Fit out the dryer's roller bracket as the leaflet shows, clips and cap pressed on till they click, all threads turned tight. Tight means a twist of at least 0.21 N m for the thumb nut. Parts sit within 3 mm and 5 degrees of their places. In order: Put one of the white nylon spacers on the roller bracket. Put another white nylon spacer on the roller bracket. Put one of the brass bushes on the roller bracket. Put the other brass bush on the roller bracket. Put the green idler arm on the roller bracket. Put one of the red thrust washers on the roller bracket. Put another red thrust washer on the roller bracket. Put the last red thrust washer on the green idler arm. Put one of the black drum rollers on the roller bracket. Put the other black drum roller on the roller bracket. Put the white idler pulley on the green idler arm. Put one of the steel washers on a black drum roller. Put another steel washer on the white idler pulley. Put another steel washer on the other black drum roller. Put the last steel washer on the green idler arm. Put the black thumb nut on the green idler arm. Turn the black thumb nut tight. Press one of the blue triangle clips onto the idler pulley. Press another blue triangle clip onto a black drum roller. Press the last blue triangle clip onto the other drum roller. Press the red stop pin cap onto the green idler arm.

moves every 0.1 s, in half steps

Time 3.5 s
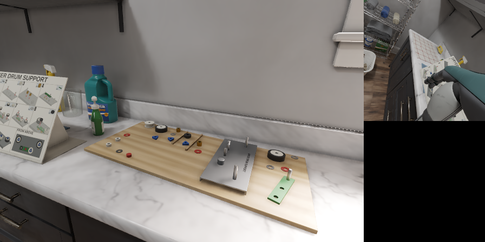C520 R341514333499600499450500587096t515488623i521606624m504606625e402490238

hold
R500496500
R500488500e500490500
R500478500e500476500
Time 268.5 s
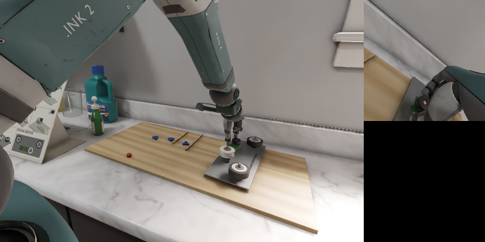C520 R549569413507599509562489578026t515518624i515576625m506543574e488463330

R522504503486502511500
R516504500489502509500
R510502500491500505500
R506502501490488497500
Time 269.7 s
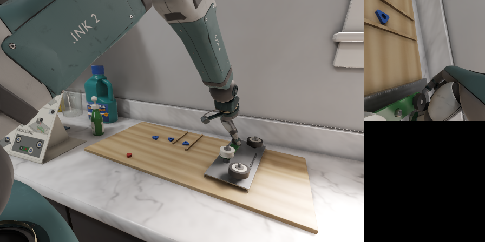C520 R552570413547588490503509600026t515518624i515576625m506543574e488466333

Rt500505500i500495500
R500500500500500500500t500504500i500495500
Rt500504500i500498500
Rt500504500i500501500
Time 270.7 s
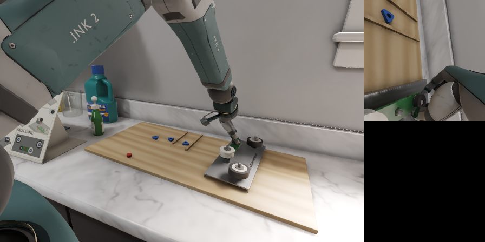C520 R552570413550586492499510600014t516527624i516568625m507544571e488465333

R504498502499520518500t501517495i502482495m500500497
R508498501505538532500t500511497i500489497m500500497
R510496500508556542500t500509498i500491498m500500497
R512496499515572549500t502509498m500500497
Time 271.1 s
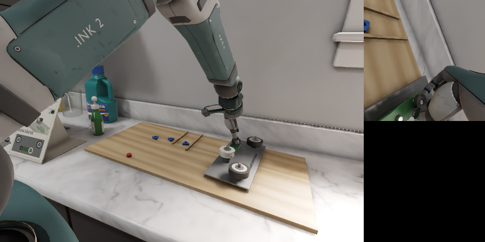C520 R552570413531594485518509598014t514527624i516568625m507544568e490468334

R513498497521584550500t504511498i501489498m500500497
R512498493529588546500t505512497m500500497
R510500490534588540500t505513497i501488497m500501498
R507500487537580532500t508516496i501486496
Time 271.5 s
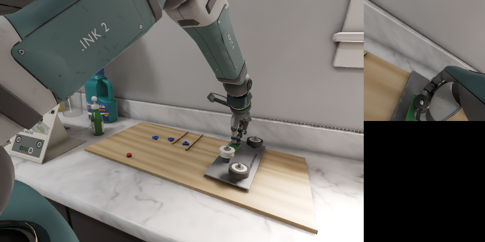C520 R552570413490599497569509572012t510528624i516567625m507544564e493469333

R506502485537568524500t511518495i501484495m500501499
R505502486528548516500t513519494i501482494
R504502489519530511500i501481494
R505502491509516505500t515518495
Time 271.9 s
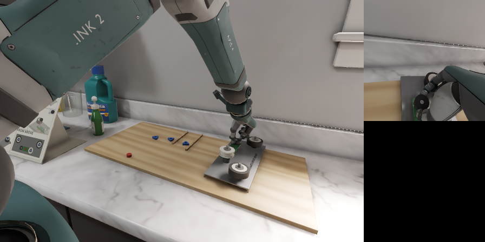C520 R552570413479593529593510537011t506529623i517567625m507545563e492466331

Rt517518495
hold
R504502492500502500500t518519495
hold
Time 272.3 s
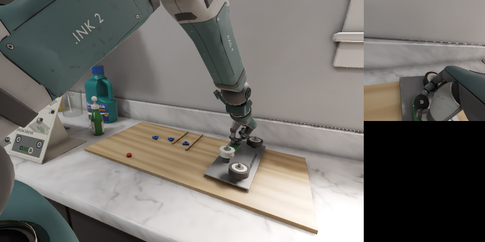C520 R552570413479593531593510535012t507529623i517567625m507545563e492466330

hold
Rt514514497i501485496
Rt505505500i500495499
Rt500499500i500501500
Rt500497500i499503500
